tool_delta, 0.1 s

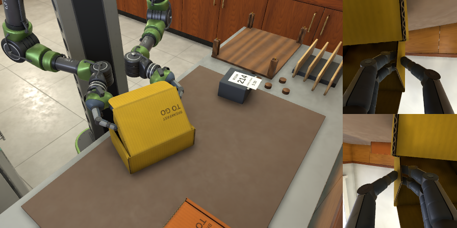R -168 604 592, 60 24 -77, 75 18 64, 0, tips 0 -11 144, 12 6 146, -12 2 144. L 9 603 695, 38 23 -90, 92 -17 34, 0, tips 0 8 144, 12 -9 147, -12 -4 144. Base. Camera 733, 0 68 73, 100 0 0

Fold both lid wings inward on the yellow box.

R501503500499498499500t500520490i500478487m500495498 L503497500501499502500t500479488i500525486m500503499 B500500500
